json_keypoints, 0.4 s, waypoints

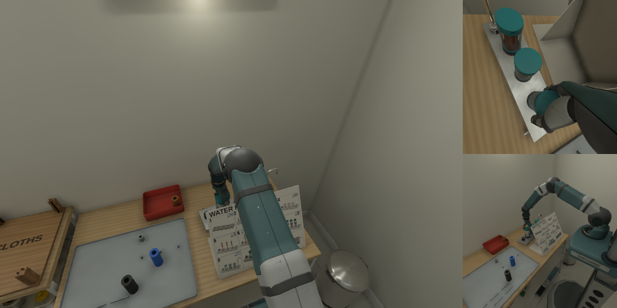R 682 1 130, 52 30 -80, -69 -40 -60, 69, tips 16 43 124, 24 125 114, 4 129 120. Base. Camera 22 146 940, 74 -25 -62, -32 -95 0
{"arm": {"points": [620.0, -34.9, 226.3, 713.0, 19.4, 157.2, 651.3, -16.5, 103.6], "thumb": [15.7, 42.8, 123.7], "index": [23.8, 125.3, 114.2], "middle": [4.2, 128.8, 119.6]}, "base": [0.0, 0.0, 0.000]}

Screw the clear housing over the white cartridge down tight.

{"arm": {"points": [615.2, -22.7, 225.9, 714.8, 0.1, 152.7, 657.3, -13.5, 107.9], "thumb": [16.7, 54.7, 119.3], "index": [22.2, 119.9, 117.3], "middle": [4.3, 128.5, 119.8]}, "base": [0.0, 0.0, 0.001]}
